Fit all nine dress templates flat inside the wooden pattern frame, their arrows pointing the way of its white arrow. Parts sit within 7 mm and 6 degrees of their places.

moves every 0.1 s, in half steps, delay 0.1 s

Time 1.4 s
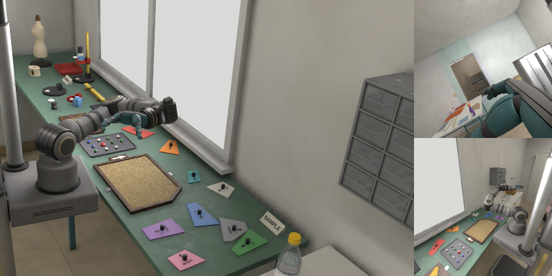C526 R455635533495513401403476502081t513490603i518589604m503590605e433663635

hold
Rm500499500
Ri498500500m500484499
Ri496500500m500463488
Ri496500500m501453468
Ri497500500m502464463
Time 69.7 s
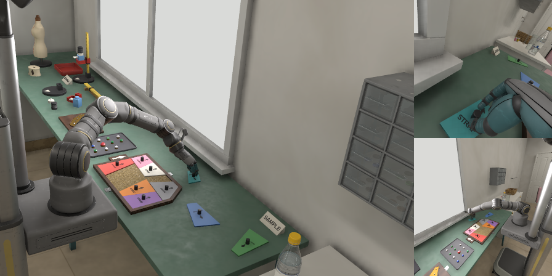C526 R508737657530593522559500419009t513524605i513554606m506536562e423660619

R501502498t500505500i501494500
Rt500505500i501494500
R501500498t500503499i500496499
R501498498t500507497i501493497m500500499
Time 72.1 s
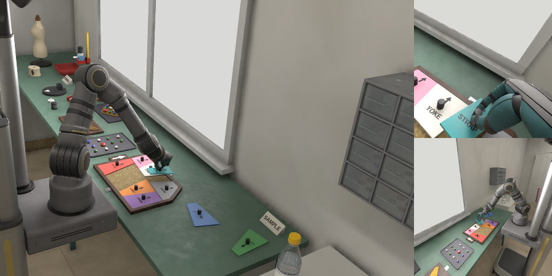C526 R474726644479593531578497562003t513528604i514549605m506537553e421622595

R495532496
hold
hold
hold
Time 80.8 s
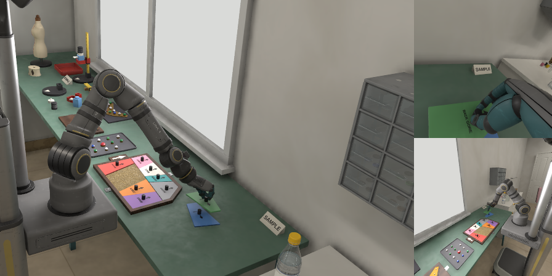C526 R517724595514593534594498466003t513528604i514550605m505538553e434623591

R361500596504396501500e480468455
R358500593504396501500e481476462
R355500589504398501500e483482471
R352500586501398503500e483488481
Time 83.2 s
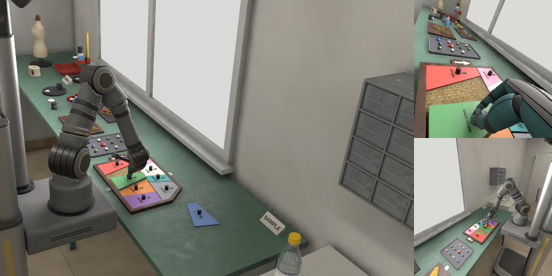C526 R446733636466593514529496596003t513528605i514550606m505538552e426621592

R498502493
R498500493
R500502494499500502500
R501502496497500503500
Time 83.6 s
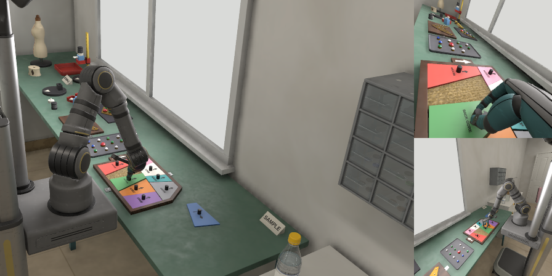C526 R446734635466593514529496596003t513528605i514550606m505538552e425621593

R503504497
R503502497497500503500
R504502495
R504500495
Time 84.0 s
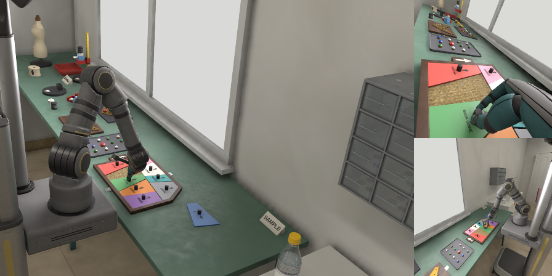C526 R446734635465593513529498596003t513529604i514550606m505538552e426622593

R504500495
hold
hold
hold
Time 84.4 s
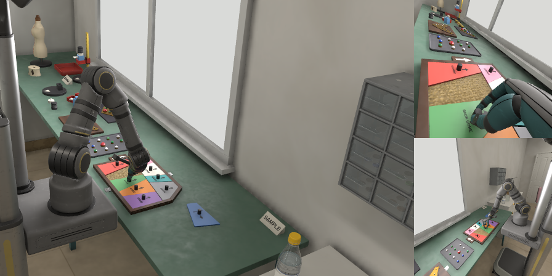C526 R446735634464593512529498596004t513528605i513551606m505538552e426622593

R501500498t501505499i500494498
R501502498t500499500i500499500
Ri500501500
R503496499t500498500i500501500
R503478499t500498500i500502500
R505456498500504500500t500497500i500502500
R523446493500514500500t500492500i500508499m500499504
R549448487500528500500t500491500i500508499m500500504
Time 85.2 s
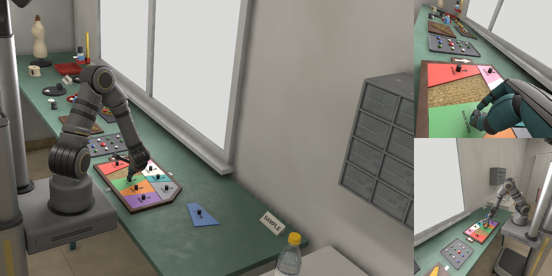C526 R446732634464593512529498596007t513526605i513553606m505538552e425620591

R586464477500548500500t500493500m500500505
R617480469498566499500m500500505
R640492457499582497500
R650498451497592497500m500499504
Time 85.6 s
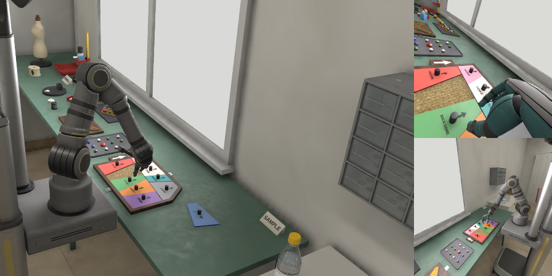C526 R457726631468593520549499587019t513518605i513561605m505538558e425616584

R652500440497598497500e511508510
R648500433496602499500e507510517
R637500423496604499500m500500501e503512522
R627498415496604499500e500514525
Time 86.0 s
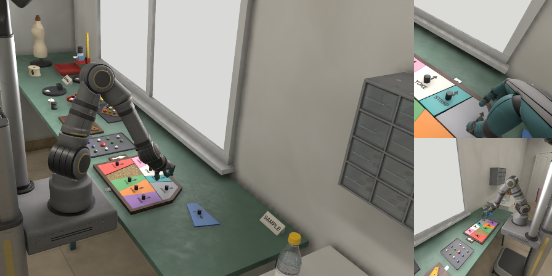C526 R481725623482593531585499552019t513517605i513561605m505537562e427617585

R614500404496604499500e497518533
R602498400498602499500e496524543
R588500399497596501500
R574502403497588501500
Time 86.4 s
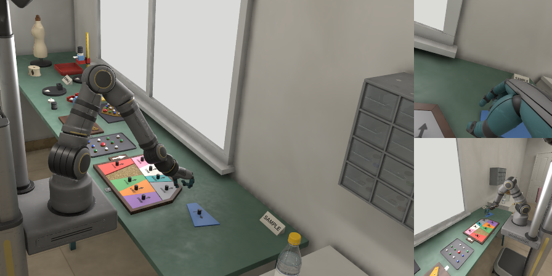C526 R501725609501594534600500498019t513517605i513561605m505537562e428619589

R559512415497576501500
R548524430498562499500
R534538450498544499500
R523548465498530499500
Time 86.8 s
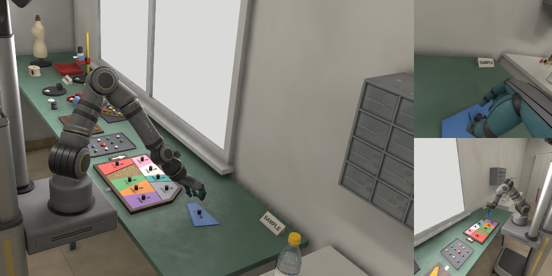C526 R512727595514594530590501455019t513517605i513561605m505537562e429624595

R511538481
R505524491
hold
hold
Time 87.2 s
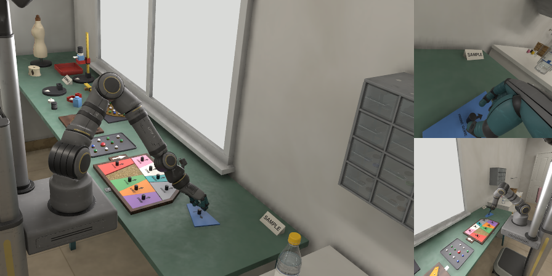C526 R515733591518594527583500444019t513517605i513561605m505537562e432631601

hold
hold
R501508503t500505500i500496500
R503516503
R504522506t500505500
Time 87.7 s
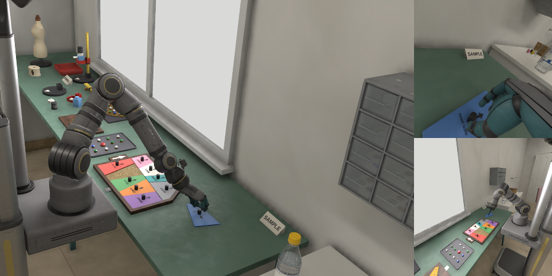C526 R515734591519594527583500444016t513519605i513560605m505537562e432631602

R503520503t500505500i500496500
R502514501t500504500
Rt500504500i500496500
Rt500505500i500496500
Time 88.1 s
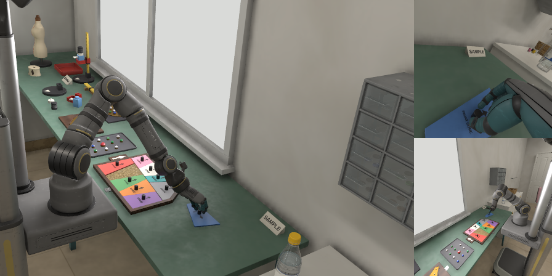C526 R515737592519594527583500444009t513525605i513556605m505537562e433634603

Rt500505500i500496500
Rt500505500i500496500
Rt500501500i500499500
Rt500504499i500496499
R502498501t500508497i501492497m500500497
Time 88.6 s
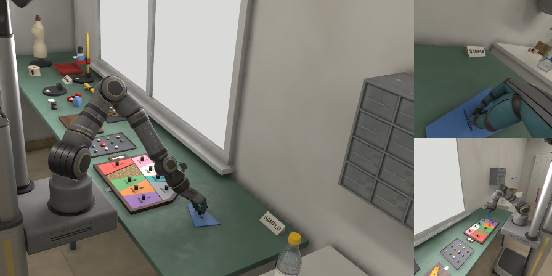C526 R515737592519594527583500444003t513529605i513552606m505537562e434634603

R502484501t500511496i501490496
R499464502500498500500t501510496
R492442512500492500500t501511496i502490497m500500497
R482430528500482500500
R466436556497464501500m500500497
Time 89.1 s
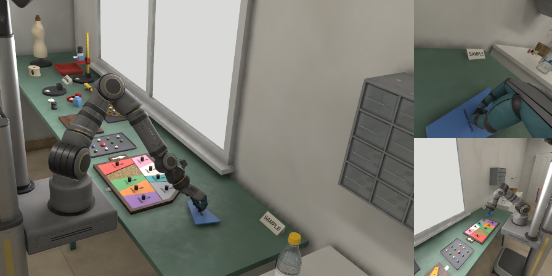C526 R515733592518594527584500445002t513530604i513551605m506537559e432631601

R448452582497448501500
R430474605497432501500t501510497i501489497m500500497
R416486621498420499500e465468467
R402496625498412499500
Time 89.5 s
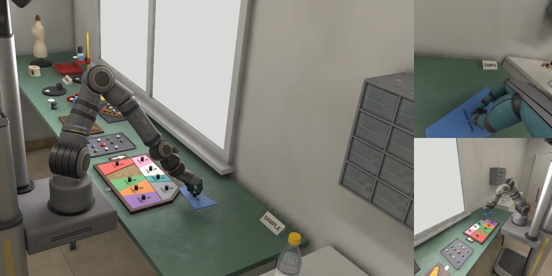C526 R508724603511595530594500466001t513530604i514552605m506537556e425622594

R392498623498410499500m500501498
R383500616498410499500
R376498607498410499500
R369498598500410500500
